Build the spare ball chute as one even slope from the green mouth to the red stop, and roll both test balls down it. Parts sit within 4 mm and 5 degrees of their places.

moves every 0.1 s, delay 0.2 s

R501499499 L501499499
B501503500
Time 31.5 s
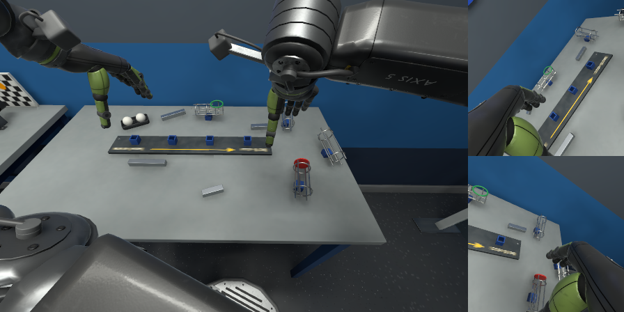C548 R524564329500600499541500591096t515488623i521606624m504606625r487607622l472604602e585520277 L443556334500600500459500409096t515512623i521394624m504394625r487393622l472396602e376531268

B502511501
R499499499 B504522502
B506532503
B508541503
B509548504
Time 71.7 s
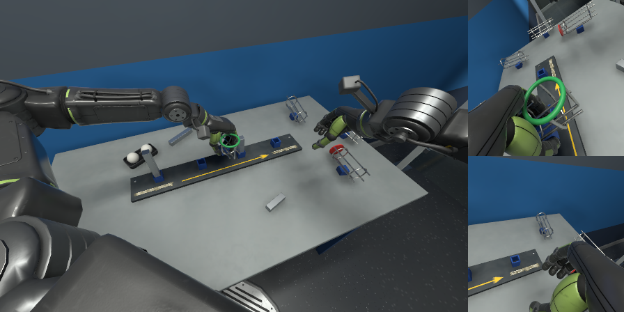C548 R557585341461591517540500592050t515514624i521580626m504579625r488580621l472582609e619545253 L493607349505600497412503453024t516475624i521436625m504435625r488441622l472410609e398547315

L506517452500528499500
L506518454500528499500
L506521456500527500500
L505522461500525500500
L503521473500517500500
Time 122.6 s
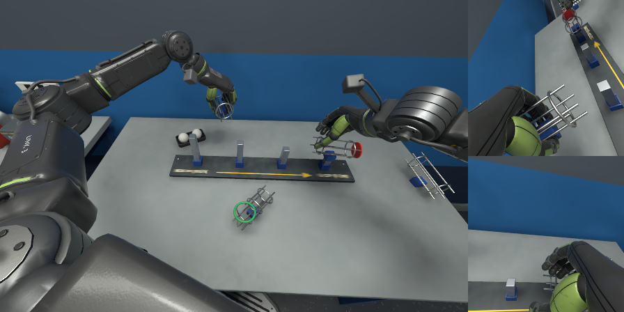C548 R558584341461591517540500592050t515514624i521580626m504579625r488580621l472582609e619545253 L491587378498600506403500477024t515474624i521436626m504436625r487442621l472440609e411554325

hold
hold
hold
hold
hold
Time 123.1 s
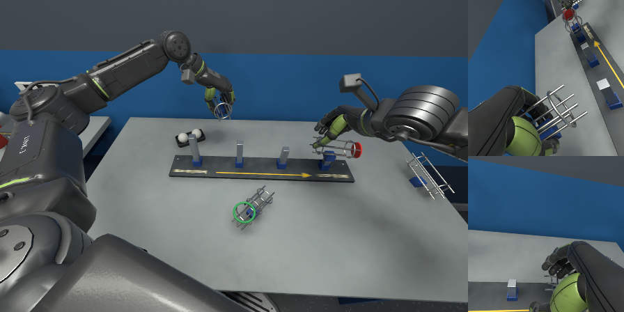C548 R557584341462591517540499592050t515514624i521580626m504579625r488580621l472582609e619545253 L490587378499600506403500476024t515474624i521436626m504436626r487442621l472440609e411554324

L504497492500492500500
L509496486500483500500
L512495481500477500500
L514495479500474500500
L516495478500472500500
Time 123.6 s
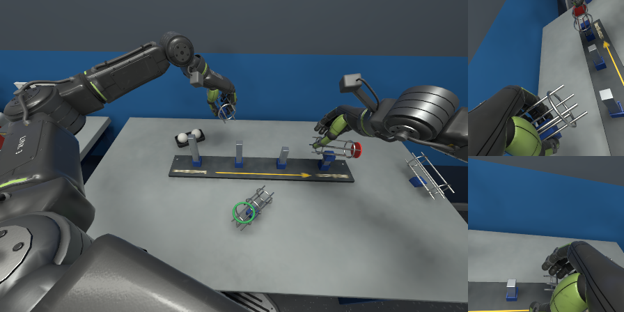C548 R557584341461591517540500592050t515514624i521580626m504579625r488580621l472582609e619545253 L492587375497600505408500461024t515474624i521436626m504436626r487442621l472440609e409553323

L516497478500472500500
R500499499 L516497478500472500500
L515498478500472500500
L515500478500472500500e526493513
L514502478499471500500
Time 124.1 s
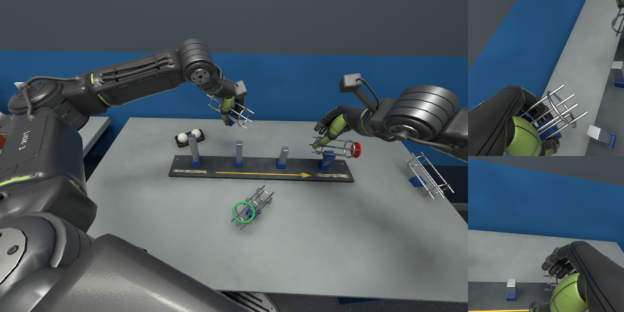C548 R557584341461591517540500592050t515514624i521580626m504579625r488580621l472582609e619545253 L499586364495600503439500420024t515474624i521436626m504436626r487442621l472440609e412551325

L513506480499472500500
L511510483500475501500
L507514489500483501500
L503515495500491500500
L500510498
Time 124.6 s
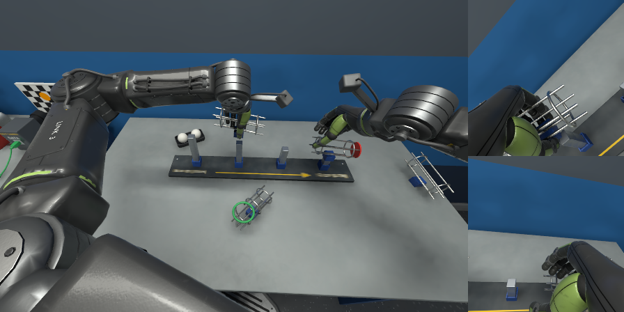C548 R557584341461591517540500592050t515514624i521580626m504579625r488580621l472582609e619545253 L505590354494600501484500401024t515474624i521436626m504436626r487442621l472440609e426550332

hold
Lt501483495i500510497l501501499
hold
L500499499499499500500
L499501499
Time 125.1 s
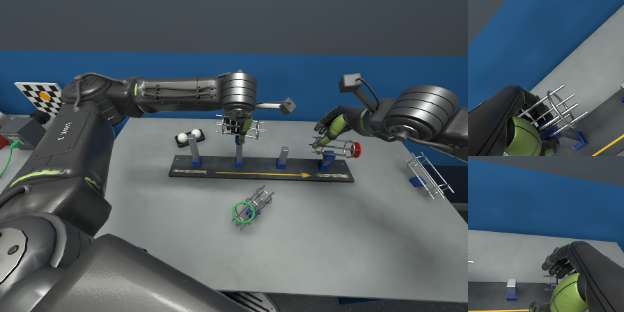C548 R557584341461591517540500592050t515514624i521580626m504579625r488580621l472582609e619545253 L506593354494600501489500401024t515474624i521436626m504436626r487442621l472440609e429552333

L498503499498499499500
L498504499
L499504499
L500505499
L500505499
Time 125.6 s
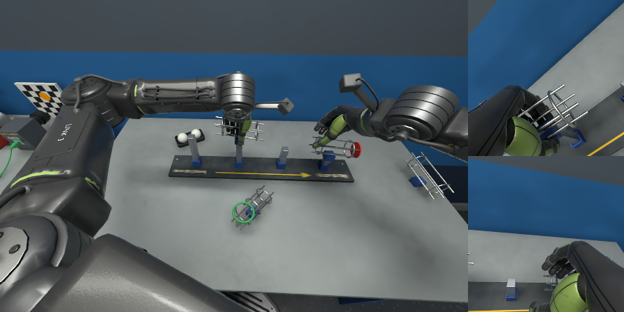C548 R557584341461591517540500592050t515514624i521580626m504579625r488580621l472582609e619545253 L505595354495600498491497400024t516474624i522436626m504436626r487442621l473440609e428553333

L500504499
L500504498
L500504498
L500504499
L499504499
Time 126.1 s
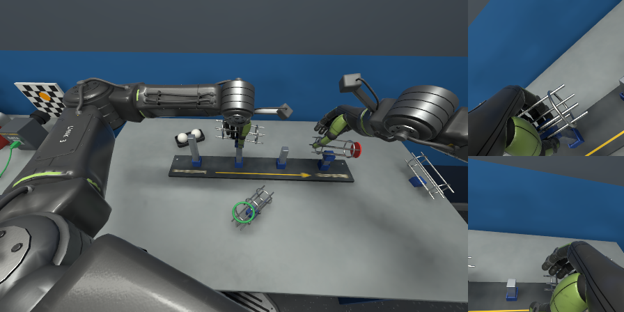C548 R557584341461591517540500592050t515514624i521580626m504579625r488580621l472582609e619545253 L505598353495600498491497400024t516474624i522436626m504436626r487442621l473440609e428555332

L499505499
L500504499
hold
hold
L500499499
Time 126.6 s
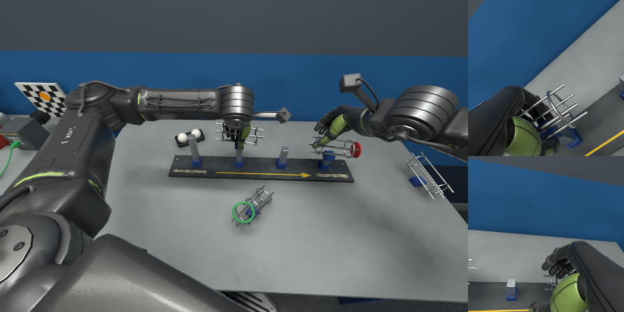C548 R557584341461591517540500592050t515514624i521580626m504579625r488580621l472582609e619545253 L505601354495600498491498400023t515474624i522436625m504436626r487442621l473440609e428556332

hold
Ll499500500
hold
hold
hold
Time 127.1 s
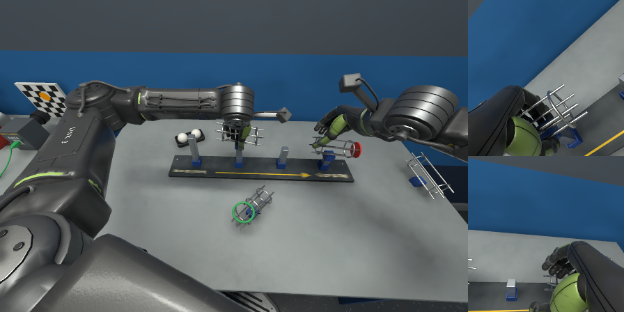C548 R557584341461591517540500592050t515514624i521580626m504579625r488580621l472582609e619545253 L505600354495600498491498400023t515474624i522436625m504436626r487442621l472440609e428556332

L499499499t500491498i499505499m500502499
L499498499t500501500i500501500m500501500
Lt500502500i500498500m500498500r500498500l500498500
L500497499t500504500i500496500m500496500r500495500l500496500
Lt500509500i500488500m500488500r500489500l500484500
L500497499t500512500i500486500m500485500r500484500l499484501
L500497499t500507500i500490500m500489500l499485500
Lr500489500l501492500
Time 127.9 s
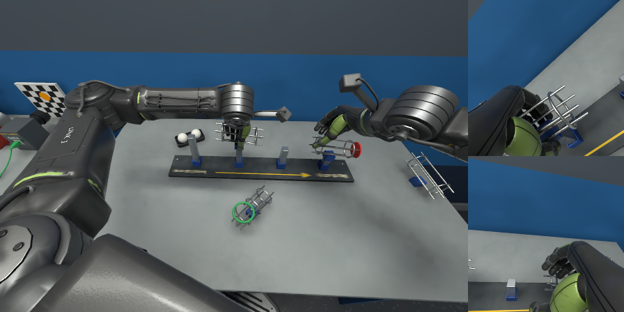C548 R557584341461591517540500592050t515514624i521580626m504579625r488580621l472582609e619545253 L505600354495600498491498400033t515479624i522431626m504431626r487437621l472434609e428556332

Lr500494500
Ll501498500
hold
hold
R509499499499503499500t500494500i500505500m500506500r500506500l500505500 L501489499
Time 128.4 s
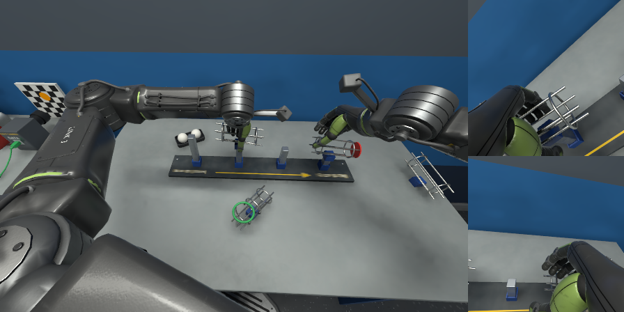C548 R557584341461591517540500592050t515514624i521580626m504579625r488580621l472582609e619545253 L505599354495600498491498400051t515486624i522421626m504420626r487421621l473418609e428556332

R521500498497506498500t500493500i500507500m500508500r500507500l500507500 L501477499
R536500498496510497500 L502466500
R547499497495514496500m500503500 L502460500500499499500
R553499497494516496500 L498457501500498499500
R555499497493516496500t500499500 L490460502500497500500
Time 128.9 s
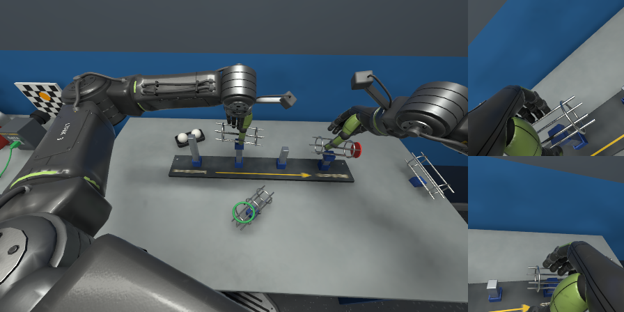C548 R568585340466593517550502587063t515508624i521586626m504586625r488587621l472589609e620544251 L506589354495600498491498400051t515486624i522421626m504420626r487421621l473418609e429552333

R555500498493516495500 L471470506499492500500e484486494
R555500498493516495500 L453480510499487500500e467485487
R554501498493516494500 L442488511500485500500e460488482
R554502497493516494500 L440493510500485500500e461495480
R554503498494517495500 L441496510500485500500e463501479
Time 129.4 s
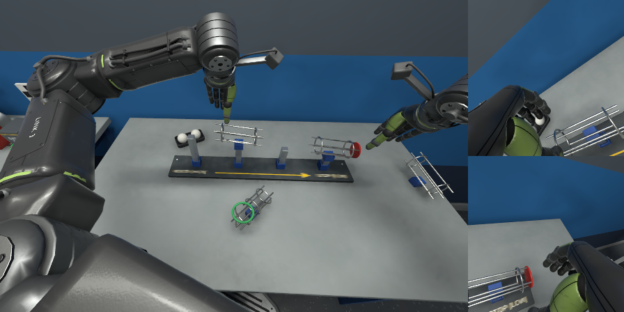C548 R599585339479597513574507567065t515507624i521586626m504587625r488587621l472589609e622542245 L491573357497600497505497400051t515486624i522421626m504420626r487421621l473418609e422543330

R555506498494517495500 L441499511500485501500e465505478
R555508499494516495500 L442501511500486501500e468507477
R555510499493516494500 L442503510500486501500e470507476
R553515498493516494500 L444507509500486501500e473507476
R551519498494516495500 L448510509500486500500
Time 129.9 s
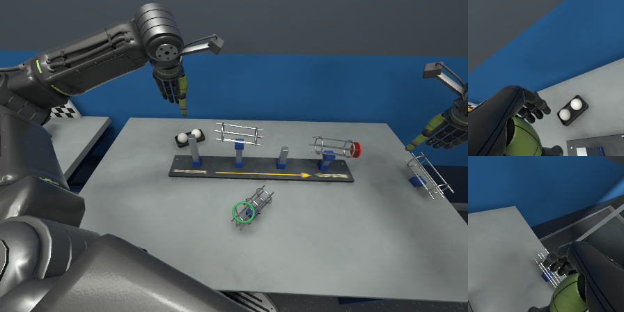C548 R629589338490599505591507541065t515507624i521586626m504587625r488587621l472589609e622541247 L460573364498600496532497405051t515486624i522421626m504420626r487421621l473418609e401544318

R546526499494516495500 L460512506500489500500
R538531499494515495500 L474511503500492501500
R524531499496510496500 L488507501
R511525499498505497500 L497502500
R503514499
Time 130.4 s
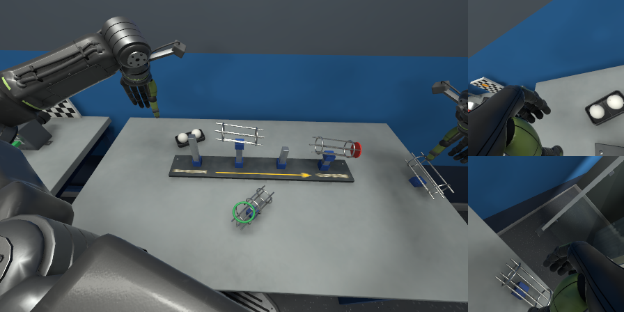C548 R654602337499600494599502513065t515507624i521586626m504587625r488587621l472589609e615546259 L439579368498600495551496414051t515486624i522421626m504420626r487421621l473418609e390548307

hold
hold
hold
hold
hold
hold
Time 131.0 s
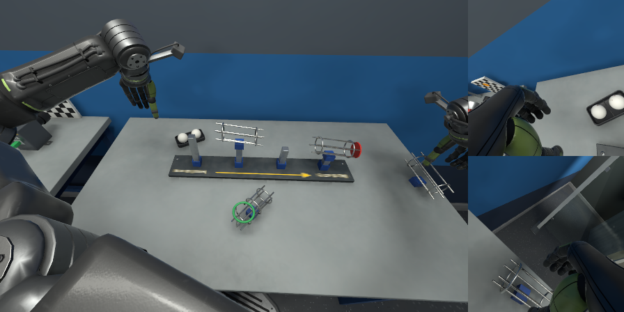C548 R655607337501600493599500511065t515507624i521586626m504587625r488587621l472589609e613550262 L439579368498600495551497414051t515486624i522421626m504420626r487421621l473418609e390548307

R499500499
hold
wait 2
R501506498t500505500i500496500m500495500r500495500l500494500
R501515498
R501526498t500505500i500496500m500495500r500495500l500495500
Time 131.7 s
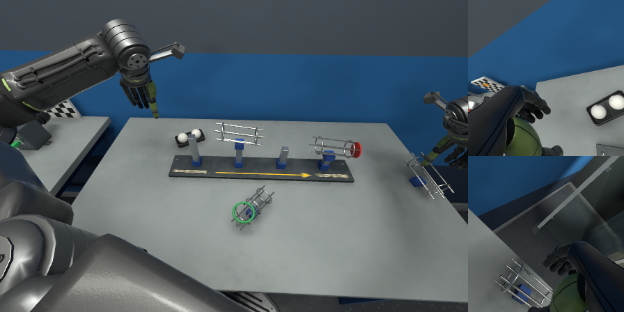C548 R655608337501600493599500511065t515507624i521586626m504587625r488587621l472589609e613550262 L439579368498600495551497414051t515486624i522421626m504420626r487421621l473418609e390548307

R501532498t500504500i500496500m500495500r500495500l500495500
R501534497t500504500i500495500m500495500r500495500l500495500
R501531496t500504500i500495500m500495500r500495500l500495500
R500523497t500504500i500495500m500495500r500495500l500495500
R500515498501500500500t500504500i500494500m500495500r500495500l500495500
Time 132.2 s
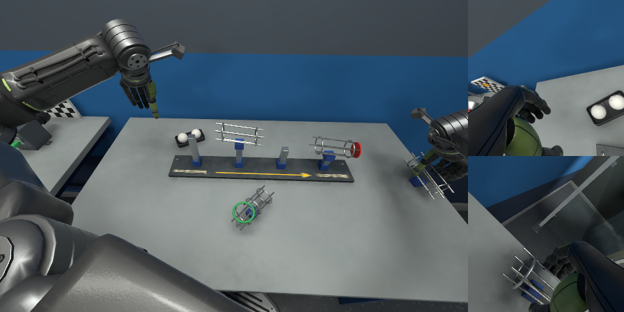C548 R656622336501600493599500511051t515513624i521580626m504579625r488579621l472580609e612557263 L439579368498600495551497414051t515486624i522421626m504420626r487421621l473418609e390548307

R500507498t500504500i500494500m500495500r500495500l500495500
Rt500504500i500494500m500495500r500495500l500495500
Rt500504500i500494500m500495500r500495500l500495500
Rt500504500i500494500m500495500r500495500l500495500
Rt500505500i500494500m500495500r500495500l500495500
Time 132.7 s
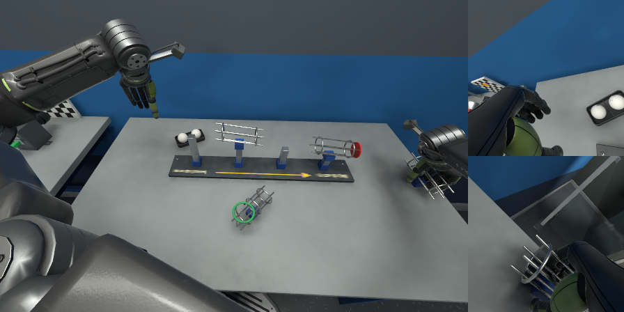C548 R656629336501600494599500511038t515519624i521572626m504571625r488572621l472572609e611561263 L439579368498600495551497414051t515486624i522421626m504420626r487421621l473418609e390548307

Rt500505500i500494500m500495500r500495500l500495500
Rt500505500i500494500m500495500r500495500l500495500
Rt499500500i500499500m500495500r500495500l501495500
Rt500502500i500497499m500499500r500494500l501499500
Rt500510498i500494498m500499499r500495500l501499500
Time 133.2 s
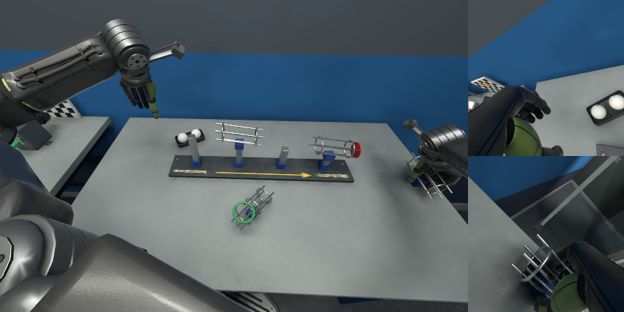C548 R656629336501600494599500511026t515523625i521564626m504564625r488564621l472565609e611561263 L439579368498600495551497414051t515486624i522421626m504420626r487421621l473418609e390548307

Rt501517496i500491498m500499499
Rt501521494i500489497m500497498l500499500
R500497499
R500487499i499487496m500495498r500499500
R498474499500499500500
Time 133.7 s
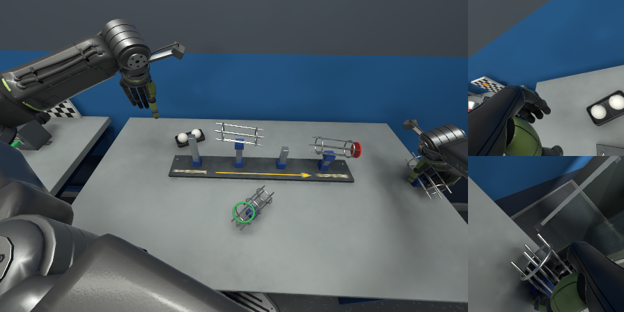C548 R656629336501600494599500511024t516525624i521564626m504563625r488558621l472564609e611561263 L439579368498600495551497414051t515486624i522421626m504420626r487421621l473418609e390548307

R488462500500493500500l500498499
R475456501500486500500
R463455502500482500500
R455458503500481501500
R450463505500480501500
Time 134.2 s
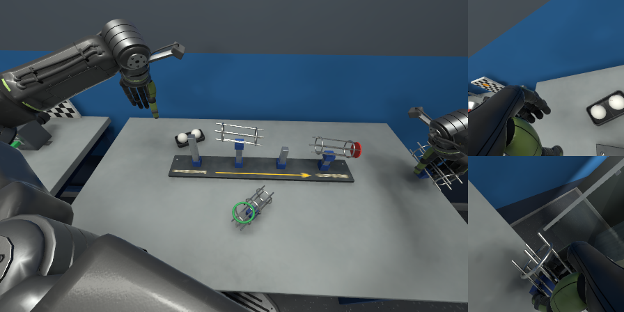C548 R650615337501600494598500521023t516525624i520564626m504563625r488557621l472564609e616553258 L439579368498600495551497414051t515486624i522421626m504420626r487421621l473418609e390548307

R448467505500480501500
R446470505500480501500
R444472506500481501500
R442476506499480500500
R442478506499480500500
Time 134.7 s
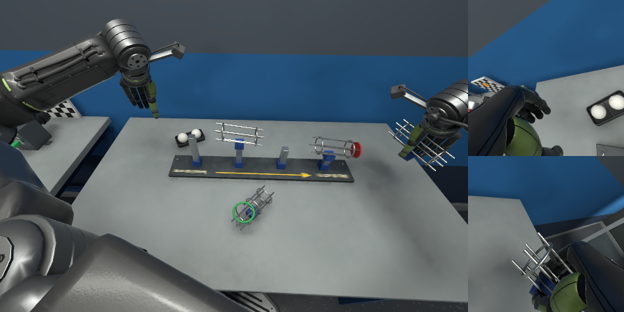C548 R624596340503600495584500555023t516525624i520564626m504563625r488557621l472564609e619543253 L439579368498600495551497414051t515486624i522421626m504420626r487421621l473418609e390548307

R442481506500481501500
R441484506500481501500
R441486506500480501500t499518495i500487496l500499500
R441489506500480501500e484491517
R440493506500480501500
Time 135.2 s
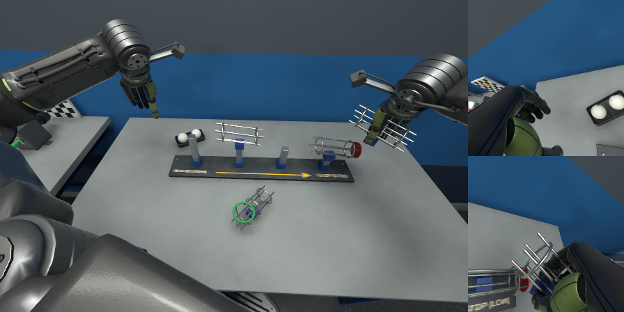C548 R592586344504600495559501581023t516525624i520564626m504563625r488557621l472564609e614537259 L439579368498600495551497414051t515486624i522421626m504420626r487421621l473418609e390548307

R439498505500480500500
R441505506500481500500
R443512506500481501500
R449524505500481501500
R458532504501482501500
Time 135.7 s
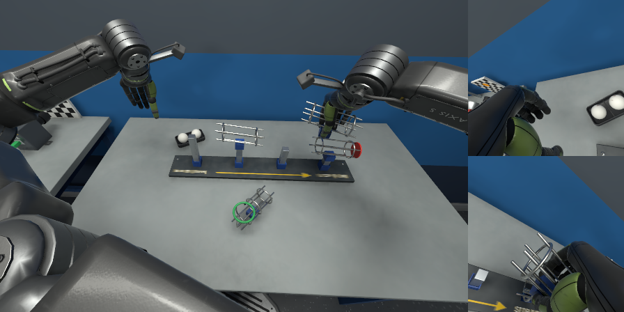C548 R560584349506600497525502597023t516525624i521564626m504563625r488557621l472564609e604535269 L439579368498600495551497414051t515486624i522421626m504420626r487421621l473418609e390548307

R475533502501487501500
R490527500500493501500
R498516499500497500500
hold
hold
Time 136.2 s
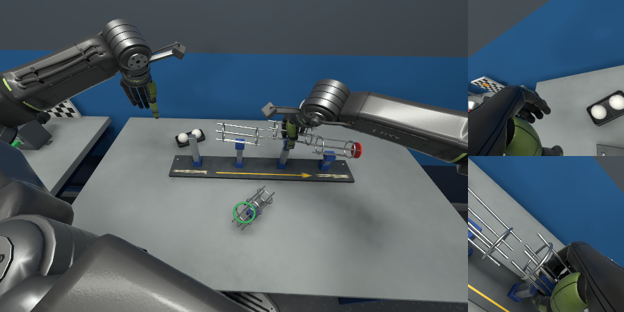C548 R541599351505600498498502600023t516525624i521564626m504563625r488557621l472564609e598544276 L439579368498600495551497414051t515486624i522421626m504420626r487421621l473418609e391548307

hold
hold
hold
R502498498
hold
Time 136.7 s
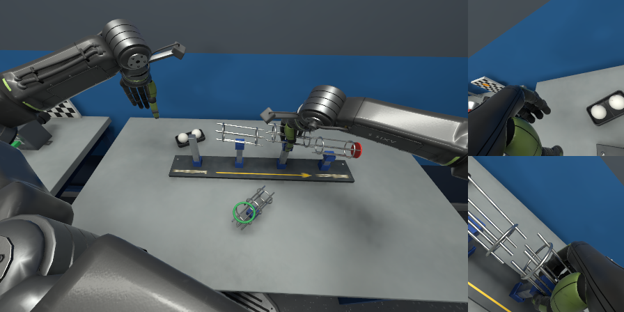C548 R541601351505600498497502600023t516525624i521564626m504563625r488557621l472564609e598544276 L439579368498600495551497414051t515486624i522421626m504420626r487421621l473418609e391548307

hold
hold
R500499500
R500501501501499500500
R500503502
R501503503501499501500
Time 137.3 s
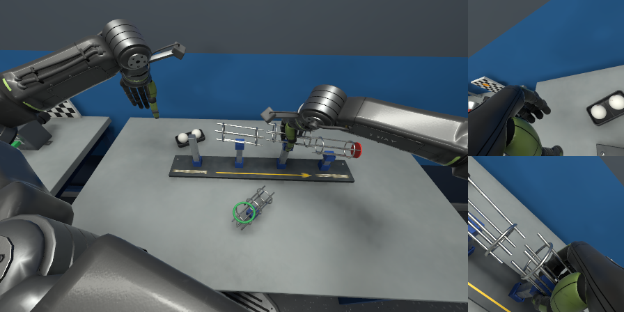C548 R541601351505600498497502600023t516525624i521564626m504563625r488557621l472564609e598544276 L439579368498600495551497414051t515486624i522421626m504420626r487421621l473418609e390548307

R501502502501499501500
R501503500501499500500
R500504499
R500504499
R500504498
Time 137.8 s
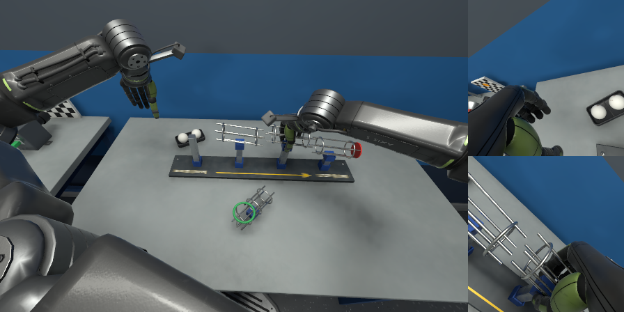C548 R541603353505600500495500600023t516525624i521564626m504563625r488557621l472564609e598546276 L439579368498600495551497414051t515486624i522421626m504420626r487421621l473418609e390548307

R500505498
R500505498
R501504499
R501504499
R500504499
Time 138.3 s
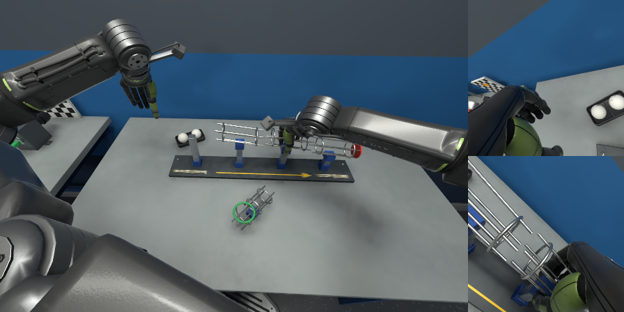C548 R541606353505600500495500600023t516525624i521564626m504563625r488557621l472564609e597548277 L439579368498600495551497414051t515486624i522421626m504420626r487421621l473418609e390548307

R500504498
hold
hold
R501501499t498518495i500487496m501496499
hold
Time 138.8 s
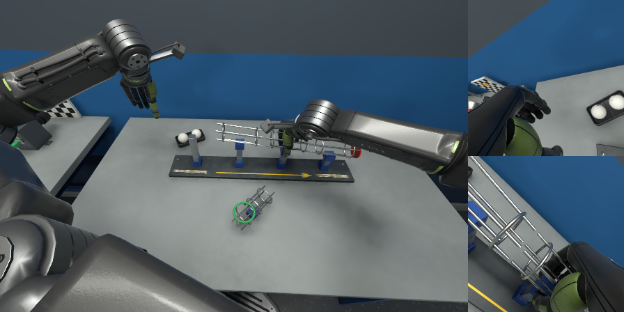C548 R541608353505600500495500600023t515525624i521564626m504563625r488557621l472564609e597549277 L439579368498600495551497414051t515486624i522421626m504420626r487421621l473418609e391548307

Rt499513497i500491497m500497499
Rt500504499i499497499m500499499l500499500
R500500498t500499500i499502500m499501500r500501500l500501500
Rt500497500i500504500m500504500r500504500l500504500
R500499498t500496500i500507500m500507500r500507500l500507500
R501498499t500483500i500521499m500518500r500523500l500519500
